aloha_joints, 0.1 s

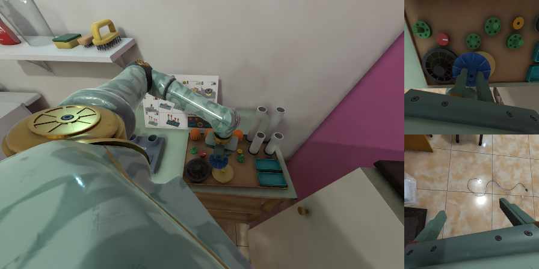R joints -21 -4 50 31 120 21 116, -203 -389 500, -41 -35 -84, -84 49 21, 110. L joints 81 60 -101 122 96 -88 123, 370 256 888, 0 -1 -100, 52 -85 0, 19. Torso joints 357. Base. Head 50 49. Camera 109 60 1391, 43 50 -75, 76 -65 0
[1.418, 1.039, -1.768, 2.124, 1.682, -1.528, 2.142, 0.18, -0.364, -0.075, 0.878, 0.543, 2.100, 0.373, 2.031, 1.00, 0.357, 0.000, 0.000, 0.000, 0.867, 0.851]

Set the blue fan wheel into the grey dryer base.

[1.418, 1.234, -1.773, 2.238, 1.675, -1.528, 2.119, 0.00, -0.363, -0.074, 0.878, 0.541, 2.100, 0.373, 2.031, 1.00, 0.357, 0.000, 0.000, 0.000, 0.867, 0.851]
